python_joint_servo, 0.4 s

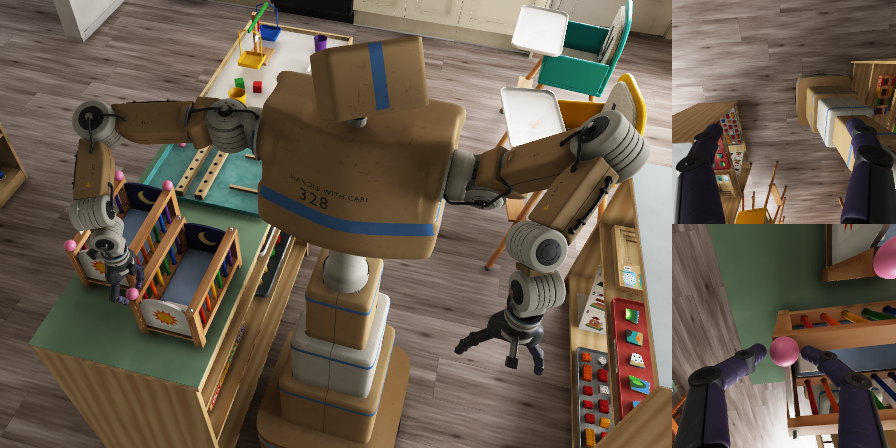R joints 78 82 -107 106 -63 -9 -61, 251 -502 190, 0 0 -100, -99 13 0, 36, tips 0 -27 146, 0 26 147. L joints -18 146 15 120 -47 37 -118, 324 373 455, 0 0 -100, 0 -100 0, 126, tips 0 75 146, 0 -74 147. Torso joints 699. Base. Camera 916 183 1439, -63 -15 -76, -27 96 4
right.servo_j([1.360, 1.432, -1.861, 1.850, -1.093, -0.162, -1.057])
right.gripper.move(0.036)
right.move_thumb(0.000, -0.027, 0.146)
right.move_index(0.000, 0.026, 0.147)
left.servo_j([-0.320, 2.556, 0.260, 2.091, -0.827, 0.645, -2.056])
left.gripper.move(0.126)
left.move_thumb(0.000, 0.075, 0.146)
left.move_index(0.000, -0.074, 0.147)
torso.move(0.699)
base.move(0.000, 0.000, 0.000)

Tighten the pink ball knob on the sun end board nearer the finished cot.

right.servo_j([1.343, 1.437, -1.842, 1.852, -1.091, -0.164, -2.005])
right.gripper.move(0.025)
right.move_thumb(0.000, -0.022, 0.146)
right.move_index(0.000, 0.020, 0.147)
